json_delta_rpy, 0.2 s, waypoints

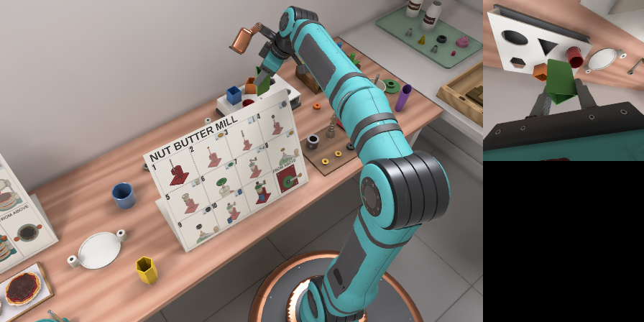R 605 -252 193, 40 16 -90, -38 93 0, 44. Base. Camera -11 463 1006, 42 -43 -80, -72 -70 0

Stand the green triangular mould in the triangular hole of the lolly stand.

{"arm": {"position": {"x": -6.0, "y": -26.1, "z": -32.8}, "rotation": {"roll": -0.4, "pitch": 0.2, "yaw": -0.4}, "grip": 0.37}, "base": {"forward": 0.0, "left": -0.2, "turn_left": 0.0}}
